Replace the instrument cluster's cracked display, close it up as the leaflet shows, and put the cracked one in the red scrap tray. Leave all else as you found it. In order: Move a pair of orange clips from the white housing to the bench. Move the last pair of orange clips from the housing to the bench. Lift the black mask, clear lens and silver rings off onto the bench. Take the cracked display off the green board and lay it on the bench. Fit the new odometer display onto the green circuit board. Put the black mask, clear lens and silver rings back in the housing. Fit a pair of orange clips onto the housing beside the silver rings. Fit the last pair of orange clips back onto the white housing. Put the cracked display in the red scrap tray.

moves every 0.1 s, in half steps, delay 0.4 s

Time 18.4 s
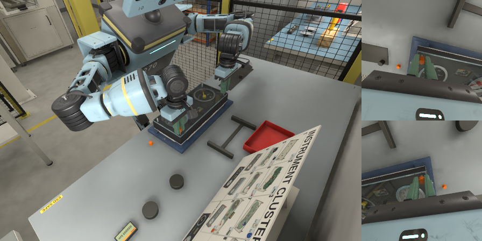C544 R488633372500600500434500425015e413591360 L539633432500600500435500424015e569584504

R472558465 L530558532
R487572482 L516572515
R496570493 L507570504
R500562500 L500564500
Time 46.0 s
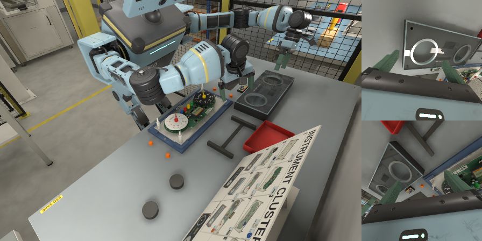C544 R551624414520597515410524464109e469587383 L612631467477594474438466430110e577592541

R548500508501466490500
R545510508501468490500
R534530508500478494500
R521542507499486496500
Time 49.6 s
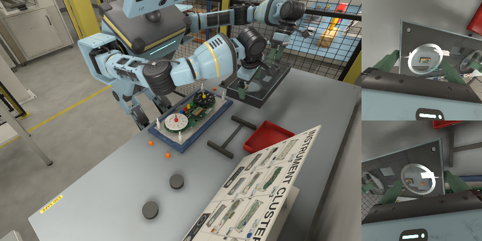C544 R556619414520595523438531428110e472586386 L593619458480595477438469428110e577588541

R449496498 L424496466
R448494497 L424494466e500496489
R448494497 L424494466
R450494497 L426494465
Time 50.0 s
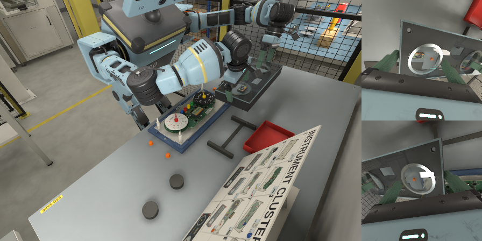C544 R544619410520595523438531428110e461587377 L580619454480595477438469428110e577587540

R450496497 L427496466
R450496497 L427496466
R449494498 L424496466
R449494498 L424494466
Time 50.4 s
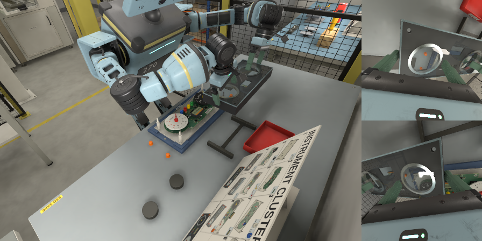C544 R533619407520595523438531428110e450589369 L569618450480595477438469428110e577586537

R450496497 L424494466
R450496497 L426494467e497494469
R450496497 L426494467492504506500e495492465
R450496497e440504487 L424494466e495496465
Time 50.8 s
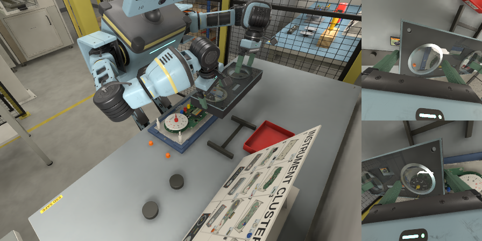C544 R518618402520595523438531428110e438590364 L555618446480595477438469428110e577586532

R450494497 L424496466e494496463
R450494497 L424494466
R450496499 L426494467
R452498498 L426496467
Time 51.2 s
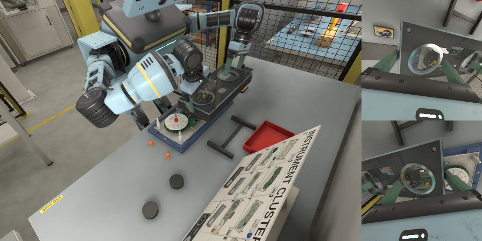C544 R507619398520595523438531428110e426591361 L544618442480595477437470428110e576584526

R453502497 L424500466
R455508498 L429506467
R469526503 L441522471
R486544509 L459542477
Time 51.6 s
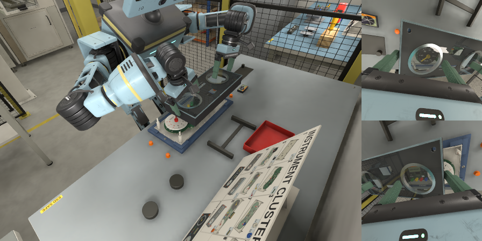C544 R493618394520595523438531428110e412592360 L530618437480595478437470428110e574582518

R502550513 L474550481
R509544517 L481544485
R510526518507498493500 L483526486
R510508518
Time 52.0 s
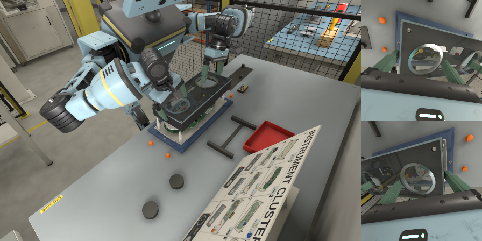C544 R484622391520595523438530428110e402594360 L521622434480595478437470428110e572584512

hold
hold
R513508515 L484506485e500502500
R513516515 L484516485e501512501
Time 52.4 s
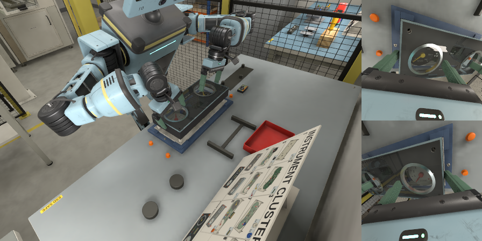C544 R483630390519595523438530428110e400597361 L520630434480595478437470429110e573588511

R512520517 L484518485
R513520518 L486518486
R513518518 L486516486
R513514518e494502500 L486514486
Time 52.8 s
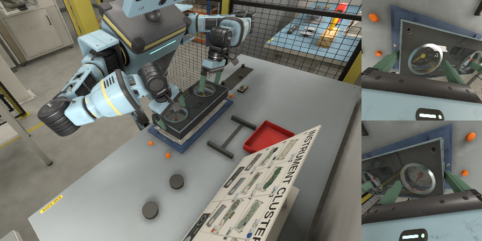C544 R484632390519595523438530428110e399598361 L520632434480595478437470429110e573588512

R512508517 L484506485
hold
hold
R503500506 L493496496
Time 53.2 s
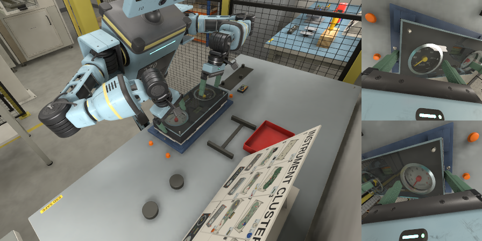C544 R484637390519595523438530428110e399599361 L520637434480595478437470429110e573591512

R494494497 L503492506
R487476490 L510474513
R481460482501500499460 L516458521499500501460
R464460474492500506460 L521460542508500494460
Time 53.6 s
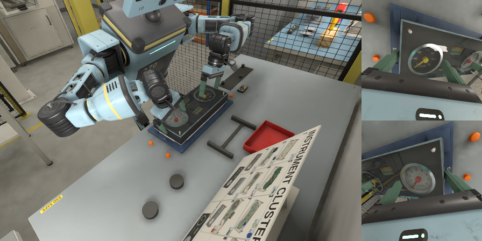C544 R483637390520595524438531427110e398598361 L520637434479595477437469429110e573591512

R444474466483500514460 L525474563517498486460e505460530
R433490460478502520460 L528488574522498480460e503460528
R431506459476502522460 L530504576525498480460e503476525
R433524457478502520466 L531524574524498481472e502488524
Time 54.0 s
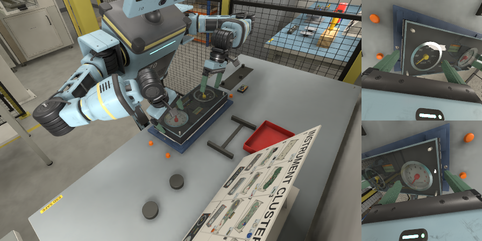C544 R480631387521595524439532427100e394596362 L523631438478595476437467430094e575588518

R439536463479500519500 L527536567521498481500
R460542478486500512500 L518542545515500487500
R483542489493500504500 L507542521508500494500
R496528496 L503528506
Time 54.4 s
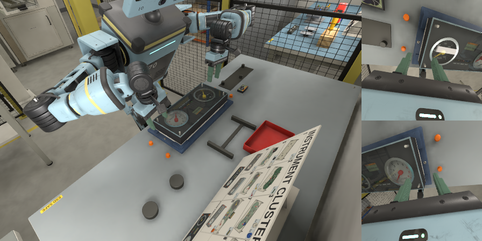C544 R466630379508599509435511425042e387594363 L529630453492599491435488425037e575583524

R500510500499500501500
L500500500
hold
R500504500 L500504500
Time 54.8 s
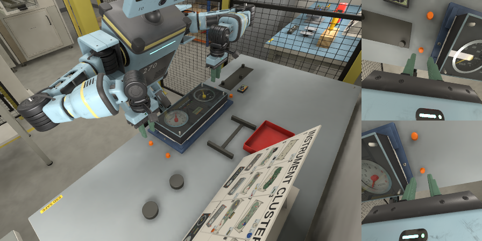C544 R459639374500600500435500424030e383596365 L532639461500600500435500424030e576585526

R500524500 L501526499
R499546499 L501550499
R500554497 L500560500
R501550499 L500554500
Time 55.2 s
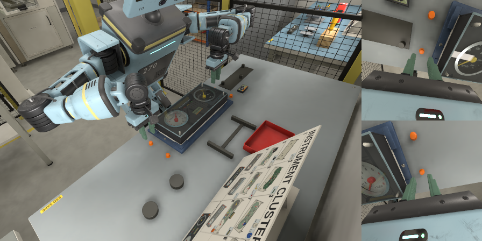C544 R459639374500600500435500424030e383596365 L532639462500600500435500424030e576585526

R500530500 L500532500
L500510500
R500500500
R500500500500500500470 L500500500500500500470
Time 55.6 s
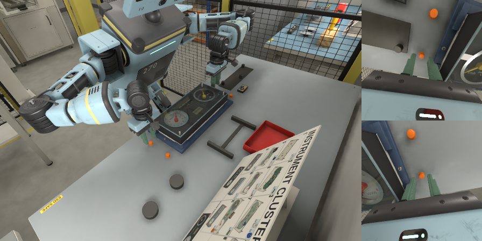C544 R459650374500600500435500424030e382599365 L532650461500600500435500424030e576592525

hold
hold
hold
R500496500 L500496500
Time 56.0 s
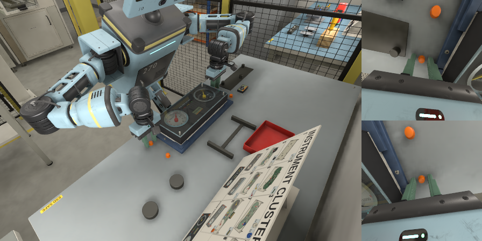C544 R459651374500600500435500424029e382599365 L532652461500600500435500424030e576593525

R500476500 L500476500e499480499
R500454500 L500452500
R499432501 L499430501
R501420504e508476494 L496420499
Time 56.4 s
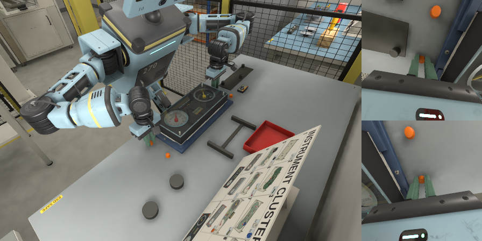C544 R459651374500600500435500424015e382599365 L532651461500600500435500424015e576592525

R510430524e525476491 L477428486
R518450545 L457448475
R525476558 L443474464
R527494565 L440494461
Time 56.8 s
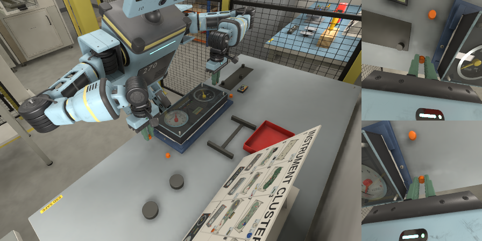C544 R459637375500600500435500424015e383595365 L532638461500600500435500424015e576585526

R525500558 L446502467
R519502546 L457502475
R510500527 L476500485
R503500508 L491500494
